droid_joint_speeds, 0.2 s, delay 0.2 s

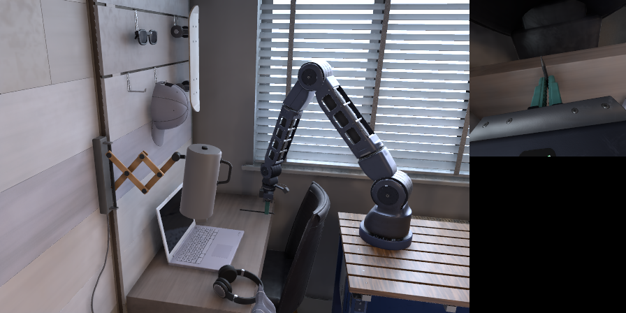R joints 23 36 -5 126 11 16 -41, 646 -332 784, 5 -2 -100, -7 100 -2, 6. Camera 494 1360 1612, 18 -94 -31, -98 -19 1

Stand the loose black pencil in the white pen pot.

[0.38, -0.21, 0.43, 0.14, -0.51, -0.44, -0.69, 1.00]
